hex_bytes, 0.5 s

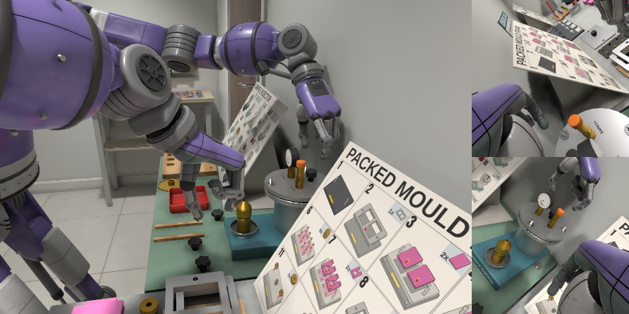R -33 247 420, 0 100 0, 87 0 49, 21, tips 15 22 124, 15 72 125, 6 43 74, -10 40 66. L 158 219 596, 10 100 2, -24 0 97, 43, tips 16 -6 121, 15 -84 117, 6 -43 74, -10 -40 66. Base. Camera 423, 0 37 93, 100 0 0

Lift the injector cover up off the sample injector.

800800800800800800C7B8008008008008008008008008008008008008267F5A6D8107EC800C5180776077380E8667CB8008007F2800800800800800800
